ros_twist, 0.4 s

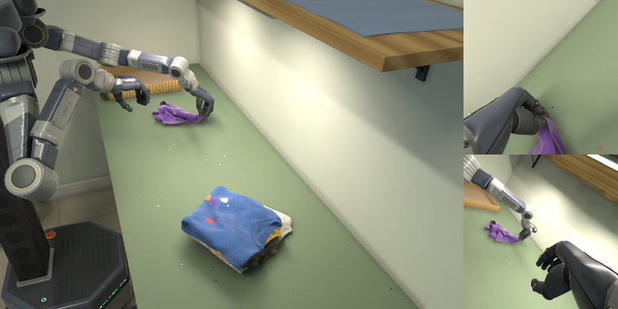R 384 -151 1032, 26 16 -95, 81 50 31, 26, tips 15 26 124, 21 67 126, 4 68 125, -12 68 121, -28 70 109. L 673 111 811, -10 2 -99, -99 9 10, 0, tips 15 -40 125, 23 -50 126, 4 -49 126, -13 -47 122, -27 -49 109. Base. Camera 339 -1261 1563, 27 79 -56, 95 -31 1

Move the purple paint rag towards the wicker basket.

right_twist: {linear: {x: 0.000, y: 0.000, z: 0.000}, angular: {x: 0.00, y: 0.00, z: 0.00}}
right_gripper: {position: 0.026}
right_thumb: {thumb_x: 0.000, thumb_y: 0.000, thumb_z: 0.000}
right_index: {index_x: 0.000, index_y: 0.000, index_z: 0.000}
right_middle: {middle_x: 0.000, middle_y: 0.000, middle_z: 0.000}
right_ring: {ring_x: 0.000, ring_y: 0.000, ring_z: 0.000}
right_little: {little_x: 0.000, little_y: 0.000, little_z: 0.000}
left_twist: {linear: {x: 0.000, y: 0.000, z: 0.000}, angular: {x: 0.00, y: 0.00, z: 0.00}}
left_gripper: {position: 0.009}
left_thumb: {thumb_x: -0.004, thumb_y: 0.069, thumb_z: 0.015}
left_index: {index_x: 0.005, index_y: -0.062, index_z: 0.015}
left_middle: {middle_x: -0.001, middle_y: -0.049, middle_z: 0.007}
left_ring: {ring_x: -0.001, ring_y: -0.038, ring_z: 0.001}
left_little: {little_x: -0.002, little_y: -0.042, little_z: 0.002}
cmd_vel: {linear: {x: 0.000, y: 0.000}, angular: {z: 0.000}}
